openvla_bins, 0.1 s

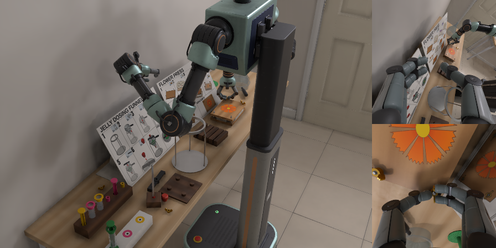R 230 -141 2332, -1 83 55, -100 -4 6, 3, tips 0 -12 129, 12 8 130, -12 8 130. L -156 -211 1820, 34 9 93, 93 -18 -32, 25, tips 0 22 145, 12 -20 146, -12 -21 146. Base. Camera 1229, 1 -83 -56

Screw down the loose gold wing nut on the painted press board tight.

128 128 128 130 162 150 0 128 128 128 128 128 128 128 128 128 128 128 128 128 128 128 52 128 128 128 128 128 128 128 128 128 128 128 128
